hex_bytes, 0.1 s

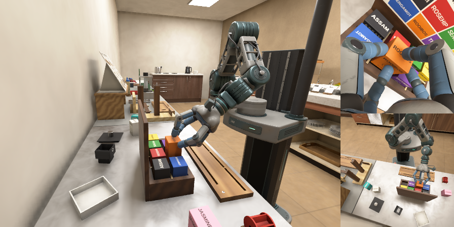R 35 240 510, -77 61 -19, -24 1 97, 50, tips 0 -34 157, 24 0 153, 0 35 157, -23 0 153. Camera 376, 1 28 96, 100 -2 0

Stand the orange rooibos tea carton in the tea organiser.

7F07FB804800800800C74800800800800800800800800800800800800
